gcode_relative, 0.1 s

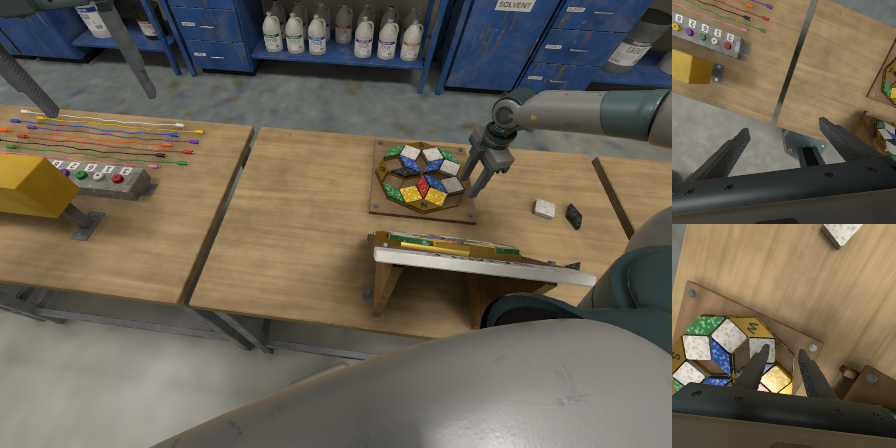R 511 -582 81, 1 0 -100, -98 19 -1, 53. L 621 173 470, 0 0 -100, 0 -100 0, 128. Base. Head -20 57. Camera 122 -26 735, 51 -19 -84, -34 -94 0

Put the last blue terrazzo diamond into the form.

T1 G91 G1 X-22.4 Y-6.7 Z-0.1 A-0.1 B-0.2 C-0.7 S53.1
